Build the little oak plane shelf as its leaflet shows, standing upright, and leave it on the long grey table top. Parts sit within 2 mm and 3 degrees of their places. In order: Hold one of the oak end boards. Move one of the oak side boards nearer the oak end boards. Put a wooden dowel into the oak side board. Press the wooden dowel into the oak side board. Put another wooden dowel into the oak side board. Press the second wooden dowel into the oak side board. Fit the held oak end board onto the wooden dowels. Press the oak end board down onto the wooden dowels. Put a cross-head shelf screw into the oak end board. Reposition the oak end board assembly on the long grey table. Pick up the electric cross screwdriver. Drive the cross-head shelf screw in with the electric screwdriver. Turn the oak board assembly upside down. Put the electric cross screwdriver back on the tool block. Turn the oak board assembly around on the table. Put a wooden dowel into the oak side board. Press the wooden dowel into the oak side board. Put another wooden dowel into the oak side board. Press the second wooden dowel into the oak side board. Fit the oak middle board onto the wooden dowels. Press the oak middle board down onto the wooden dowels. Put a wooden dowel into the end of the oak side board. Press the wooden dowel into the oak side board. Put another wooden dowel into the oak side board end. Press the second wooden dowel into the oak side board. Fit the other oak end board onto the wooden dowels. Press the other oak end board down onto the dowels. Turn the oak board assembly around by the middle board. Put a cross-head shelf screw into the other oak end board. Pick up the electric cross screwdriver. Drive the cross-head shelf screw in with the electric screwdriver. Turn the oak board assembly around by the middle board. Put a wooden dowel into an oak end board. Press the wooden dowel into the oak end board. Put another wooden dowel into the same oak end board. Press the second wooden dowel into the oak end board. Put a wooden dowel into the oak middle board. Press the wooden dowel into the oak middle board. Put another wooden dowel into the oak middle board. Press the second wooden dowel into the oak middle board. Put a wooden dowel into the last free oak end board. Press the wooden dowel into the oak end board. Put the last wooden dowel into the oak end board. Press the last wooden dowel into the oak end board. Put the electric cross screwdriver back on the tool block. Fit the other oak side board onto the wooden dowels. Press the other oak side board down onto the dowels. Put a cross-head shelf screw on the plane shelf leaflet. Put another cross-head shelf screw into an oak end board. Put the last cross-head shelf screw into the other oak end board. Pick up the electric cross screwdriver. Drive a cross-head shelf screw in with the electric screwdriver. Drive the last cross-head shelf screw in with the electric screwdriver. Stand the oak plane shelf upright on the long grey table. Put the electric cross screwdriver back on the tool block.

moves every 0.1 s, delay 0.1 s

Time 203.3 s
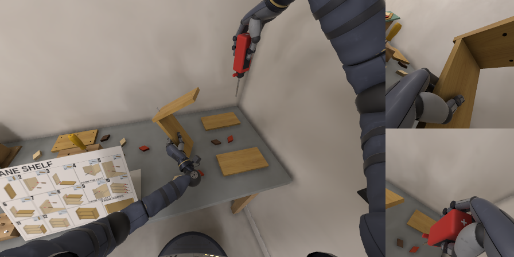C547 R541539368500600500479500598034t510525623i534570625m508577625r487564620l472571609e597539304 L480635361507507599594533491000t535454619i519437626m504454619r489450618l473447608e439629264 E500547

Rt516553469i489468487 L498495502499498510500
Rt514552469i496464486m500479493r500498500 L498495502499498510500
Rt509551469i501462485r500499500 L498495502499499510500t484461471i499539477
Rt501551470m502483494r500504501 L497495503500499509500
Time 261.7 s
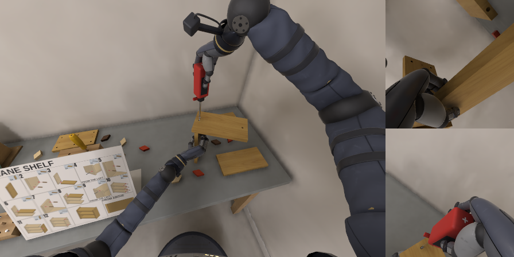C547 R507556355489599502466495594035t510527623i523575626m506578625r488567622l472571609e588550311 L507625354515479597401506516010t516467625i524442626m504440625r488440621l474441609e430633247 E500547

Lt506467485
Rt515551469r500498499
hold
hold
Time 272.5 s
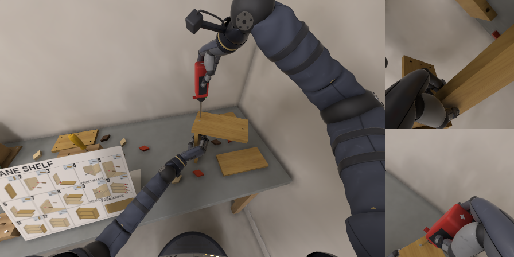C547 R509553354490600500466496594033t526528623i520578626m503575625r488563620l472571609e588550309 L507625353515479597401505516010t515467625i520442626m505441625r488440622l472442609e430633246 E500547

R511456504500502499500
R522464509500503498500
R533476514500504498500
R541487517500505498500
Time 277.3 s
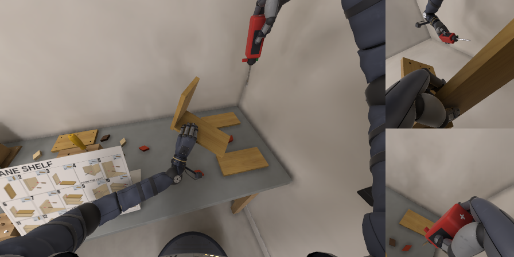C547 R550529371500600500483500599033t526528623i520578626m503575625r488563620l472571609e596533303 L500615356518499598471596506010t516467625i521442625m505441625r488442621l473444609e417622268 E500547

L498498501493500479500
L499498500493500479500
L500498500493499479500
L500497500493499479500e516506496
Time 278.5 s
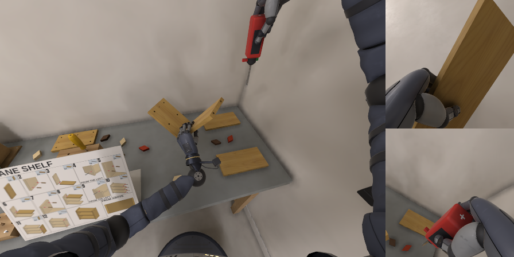C547 R550529371500600500483500599033t526528623i520578626m503575625r488563620l472571609e596533303 L500616359520515597563574476010t518465624i523439627m505442625r488444620l473445609e440630261 E500547

L502510500493497480500e519501496
L502512501493496480500e517500499
L503513501493496481500t497469485i502524490l500501500e511497506
L503513501494497483500t496468485i503525490e505495512
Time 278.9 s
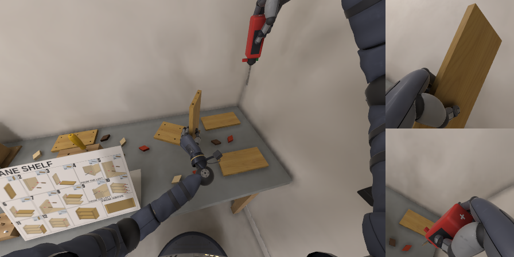C547 R550529371500600500483500599033t526528623i520578626m503575625r488563620l472571609e596533303 L501621360520520596584547473010t518465624i517438627m505442625r488445620l473445609e448630260 E500547

L502514500494497485500e502495513
L502512500495497487500i500524491e502495512
L502510500497498491500e501496510
L501508499498499495500t502468486i492516493m500503499l503505498e500497507
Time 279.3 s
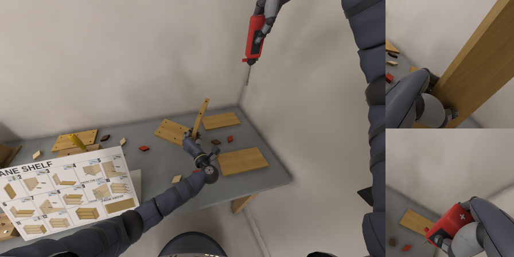C547 R550529371500600500483500599033t526528623i520578626m503575625r488563620l472571609e596533303 L502628360521523595594524474010t510467624i525441626m505441625r488442621l471443610e450628265 E500547

L500504499498499498500t505471488i498517493l503503499e499498505
Lt505473489i500522492r500501500l500500501
Lt503471488i500525491m500505498l499499501
Lt503470487i499525490
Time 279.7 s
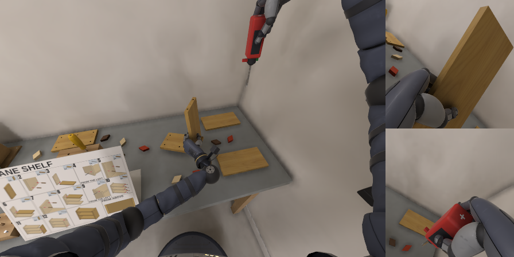C547 R550529371500600500483500599033t526528623i520578626m503575625r488563620l472571609e596533303 L503630360520525595595519475012t512466624i522437627m505440626r488445620l473446609e450627267 E500547

hold
Lt504471487i496523491r500503499
L500498499501500501500
R500498497
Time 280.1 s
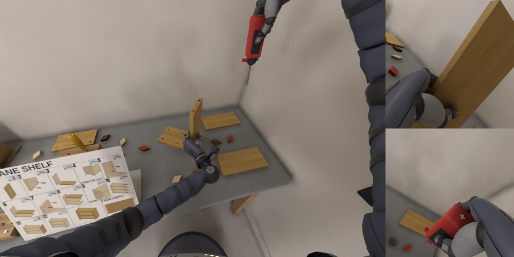C547 R550529371500600500483500599033t526528623i520578626m503575625r488563620l472571609e596533303 L503630360520525595595520475011t513466624i525439627m505441625r487443621l472445610e450627267 E500547

hold
Lt504472488m500503498
R499498498
hold
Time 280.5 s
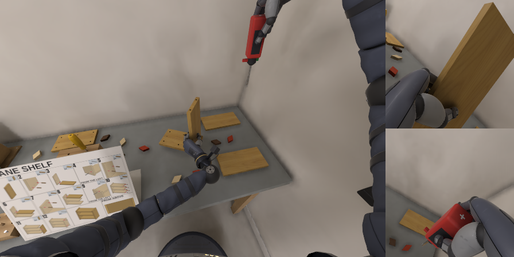C547 R550529370500600500483500599033t526528623i520578626m503575625r488563620l472571609e596533303 L503630361520524595595520475011t514466624i524438627m505441625r487445620l473446609e450627267 E500547

Lt504469487i496525490m500504499
L501505498502499503500t505469486i496525489r501502499e501498504
L504515497503498504500i494525489e504495509
L506521497504497505500t503469487i490524489m500503499r501503499l501501499e507494512
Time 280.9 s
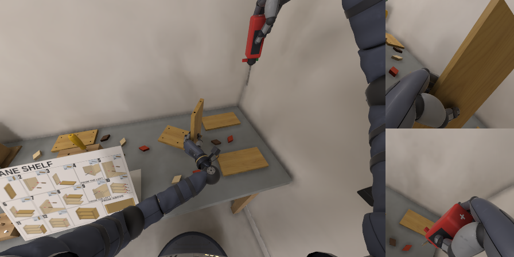C547 R550529370500600500483500599033t526528623i520578626m503575625r488563620l472571609e596533303 L503632360519523595595522476011t516467625i530441626m504442625r488444621l472445610e451627267 E500547

L506523498504497505500t504469487i491522490m500502499l502502499e511493512
L504520499503498504500i498522491l500500499e510493511
L502515499t504469486i504519493m500504498l499500500e506494510
L500509499500500499500t503468485i503521492e501496508
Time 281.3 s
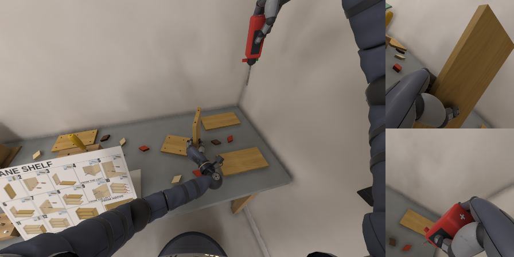C547 R550529370500600500483500599033t526528623i520578626m503575625r488563620l472571609e596533303 L505642360514519597594528481010t517465624i520439626m504442625r489446620l473446608e454624272 E500547

L499503499499500497500t501469486i499523491e497497505
L499500499498501497500e495498504
L499500499498501497500
L499501499498501496500t501471487i502521492e494499504
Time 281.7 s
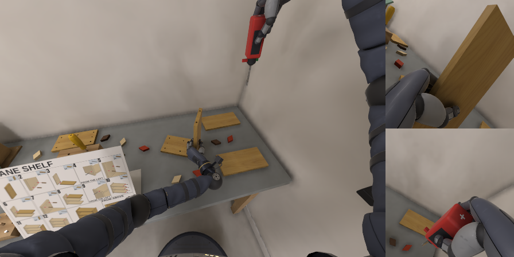C547 R550529370500600500483500599033t526528623i520578626m503575625r488563620l472571609e596533303 L505643360516520597595524480009t517465624i517439626m504441625r488445621l472446609e454623275 E500547

L499501499498501496500
L499501499498501496500e494498505
L499501499498501496500t500471487i502520492
Le496498504
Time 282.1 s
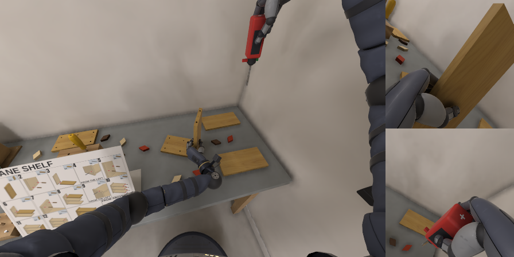C547 R550529370500600500483500599033t526528623i520578626m503575625r488563620l472571609e596533303 L505643360518522596596518478010t517465624i518440626m504441625r488444621l472446609e452622277 E500547

hold
hold
L499502499499500499500t499473489i502519493
Lt499487496i501508497m500502499r500502499
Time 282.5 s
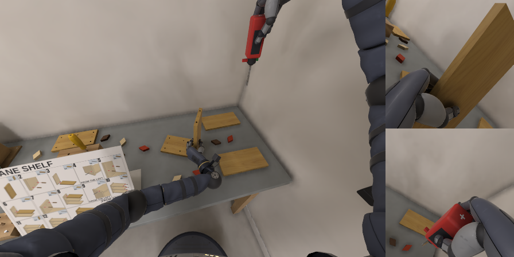C547 R550529370500600500483500599033t526528623i520578626m503575625r488563620l472571609e596533303 L505643360519522596596517477010t517465624i518440626m504441625r488444621l472446609e451621278 E500547

Lt500501500i499500500m500499500r500499500l500499500
Lt500501500i499498500m500498500r500498500l500498500
Lt499502500i499497500m500497500r500497500l500497500
Lt499503500i499496500m500496500r500496500l500496500
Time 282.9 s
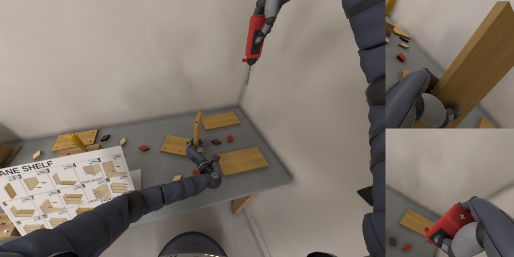C547 R550529370500600500483500599033t526528623i520578626m503575625r488563620l472571609e596533303 L505644360519523596596516477014t517468625i518438626m504440625r488442621l472444609e451621278 E500547

Lt499509499i500492499m500491500r500490500l500487500
Lt499514499i502488499m500486500r500487501l499482501
Lt499511499i503490499m500490500r499487501l499488501
Lt499506500l500491500
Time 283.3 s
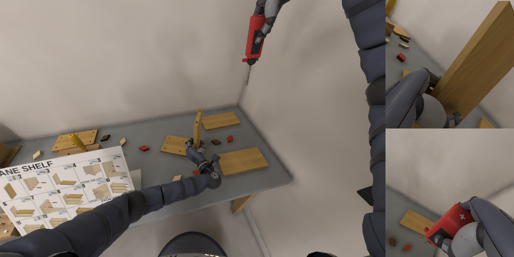C547 R550529370500600500483500599033t526528623i520578626m503575625r488563620l472571609e596533303 L505644360519523596596516477036t516478624i519428625m504428625r488430622l472429610e451622278 E500547

Li501499500m500499500
Li501500500
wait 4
L500500500
L500501500
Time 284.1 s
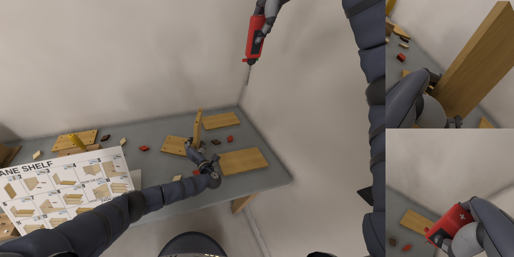C547 R550529370500600500483500599033t526528623i520578626m503575625r488563620l472571609e596533303 L505644360519523596596516477042t515482624i521425625m504425625r487425622l472423609e451621278 E500547

hold
hold
L496497483
L492495466
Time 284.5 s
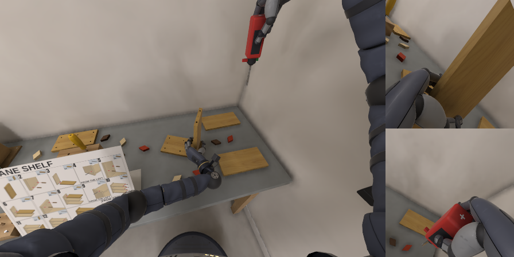C547 R550529370500600500483500599033t526528623i520578626m503575625r488563620l472571609e596533303 L505644359519522596596516477042t515482624i521425625m504425625r487425622l472423609e451621278 E500547

L488494455e476511483
L485491454501501499500e473512477
L475484469504505497500e461508478
L466474489508510496500
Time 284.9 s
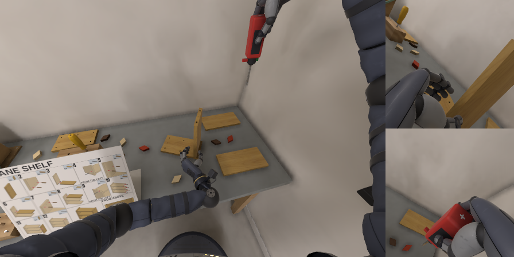C547 R550529370500600500483500599033t526528623i520578626m503575625r488563620l472571609e596533303 L499640341521522595596515475042t515482624i521425625m504425625r487425622l472423609e441626270 E500547

L467464504512514496500
L475457511514517496500
L483453511514519497500e450474513
L490450508514520498500e454470514
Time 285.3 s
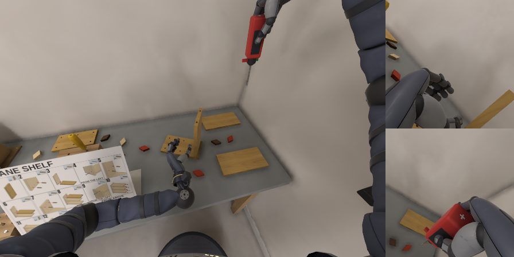C547 R550529370500600500483500599033t526528623i520578626m503575625r488563620l472571609e597533303 L488623343543504590589515457042t515482624i521425625m504425625r487425622l472423609e418622269 E500547

L495449504515521500500e459469512
L498449500515521502500e462467510
L500451497514521504500e465466508
L502453493513522506500e467464506
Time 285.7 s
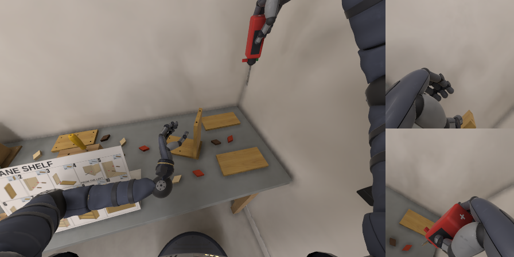C547 R550529370500600500483500599033t526528623i520578626m503575625r488563620l472571609e596533303 L487600344569487571571528435042t515482624i521425625m504425625r487425622l472423609e399609274 E500547

L504457490513521508500e470464504
L506461488513521510500
L507467486511520513500
L506474486510517514500
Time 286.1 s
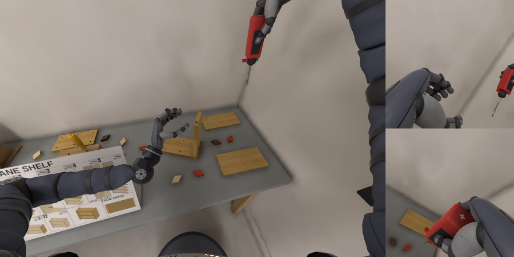C547 R550529370500600500483500599033t526528623i520578626m503575625r488563620l472571609e596533303 L490582338590487542543549424042t515482624i521425625m504425625r487425622l472423609e386593276 E500547

L503486491506511509500
hold
hold
hold
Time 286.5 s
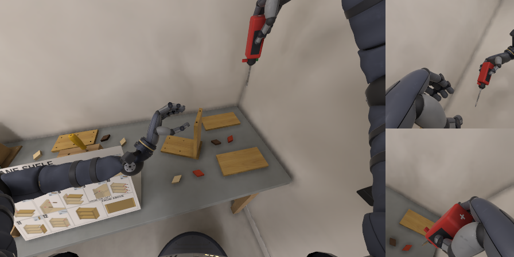C547 R550529370500600500483500599033t526528623i520578626m503575625r488563620l472571609e597533303 L492577334596495529526558423042t515482624i521425625m504425625r487425622l472423609e380584276 E500547

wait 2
L501499499500500501500
L502499499501501502500
L504498499502503503500
L506498499502505505500
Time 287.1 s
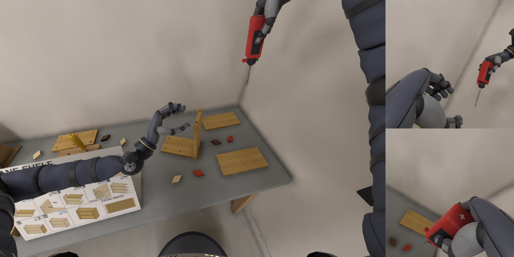C547 R550529370500600500483500599033t526528623i520578626m503575625r488563620l472571609e596533303 L492577334596496529525559423042t515482624i521425625m504425625r487425622l472423609e380584276 E500547

L508499498501507507500e499496501
L509499498502508509500e499498500
L509500498502509511500e499496501
L508502499502509513500e498493502
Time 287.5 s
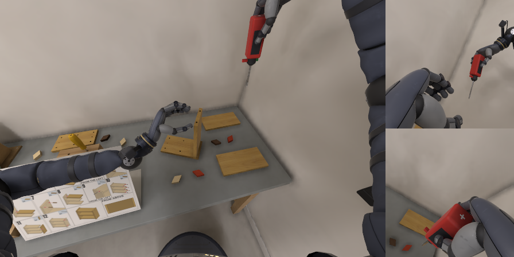C547 R550529370500600500483500599033t526528623i520578626m503575625r488563620l472571609e596533303 L496577334598506519511563423042t515482624i521425625m504425625r487425622l472423609e380583277 E500547

L507504500502509515500e497492502
L505506501502509518500e498492502
L501508503501508520500e498492502
L496510506500505521500e496491502
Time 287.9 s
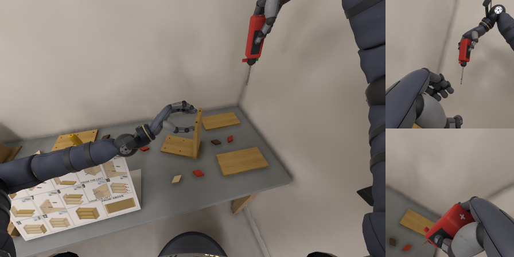C547 R550529370500600500483500599033t526528623i520578626m503575625r488563620l472571609e596533303 L499580333596528506486565425042t515482624i521425625m504425625r487425622l472423609e379579278 E500547

L490512509500503523500e497491501
L485512511499502524500e497490501
L478512516498499525500e498490502
L473510517497497525500e498490502
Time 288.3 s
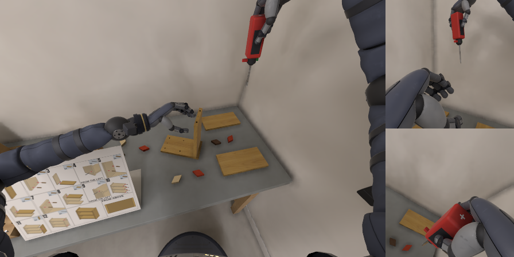C547 R550529370500600500483500599033t526528623i520578626m503575625r488563620l472571609e596533303 L495586337581559500461555426042t515482624i521425625m504425625r487425622l472423609e378575278 E500547

L467509519497493525500e498490501
L462506520497491525500e498491501
L458502518496489523500e498491501
L455498517495487522500e498492501
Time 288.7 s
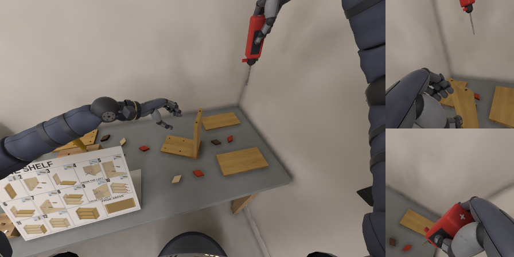C547 R550529370500600500483500599033t526528623i520578626m503575625r488563620l472571609e596533303 L479591346554584502451534420042t515482624i521425625m504425625r487425622l472423609e377571279 E500547

L454495515495486520500e498491501
L455492512496486518500e499492501
L456490509496485516500e498492500
L459489506496485514500e498493500
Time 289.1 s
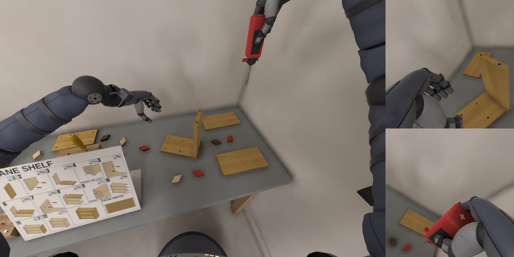C547 R550529370500600500483500599033t526528623i520578626m503575625r488563620l472571609e596533303 L458589352526597504462514409042t515482624i521425625m504425625r487425622l472423609e376568279 E500547

L463489503497486512500e500496501
L468489501497488510500e500496501
L473490499497490508500e500496501
L478492499498492506500
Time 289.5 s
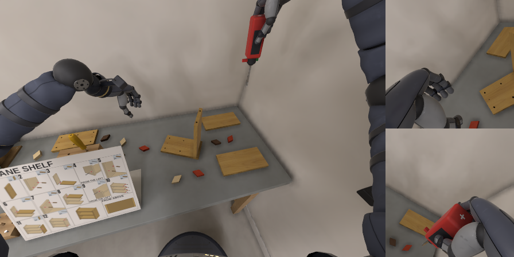C547 R550529370500600500483500599033t526528623i520578626m503575625r488563620l472571609e596533303 L440585354507600502481504402042t515482624i521425625m504425625r487425622l472423609e375565279 E500547

L485494499499494505500
L491496499499496503500
L496498499
hold
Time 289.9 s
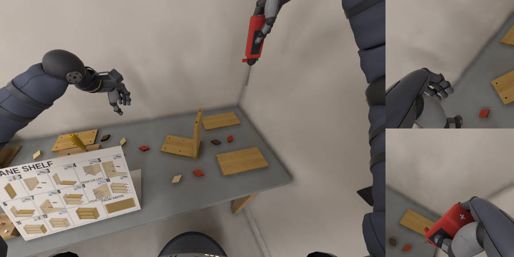C547 R550529370500600500483500599033t526528623i520578626m503575625r488563620l472571609e596533303 L433582354500600500491500400042t515482624i521425625m504425625r487425622l472423609e375564279 E500547

hold
hold
B505500505
B517500516
B532501530
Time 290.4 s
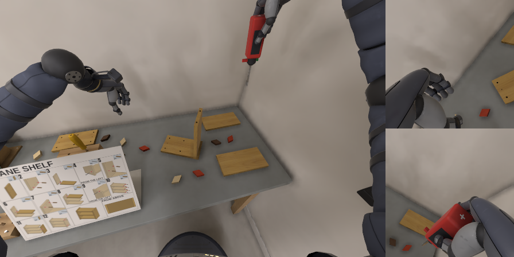C547 R550529370500600500483500599033t526528623i520578626m503575625r488563620l472571609e596533304 L433582354500600500491500400042t515482624i521425625m504425625r487425622l472423609e375564279 E500547

R497502507 L498503505 B543502543
B551502549
L496503503 B553503549
R498498499 B550502547
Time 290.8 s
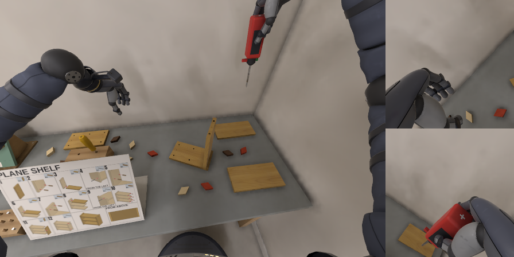C547 R550529370500600500483500599033t526528623i520578626m503575625r488563620l472571609e596533303 L432582354500600500491500400042t515482624i521425625m504425625r487425622l472423609e374563278 E500547

B542502539
B531501528
L502497496 B516501515
R504497494 L503497497 B505500506
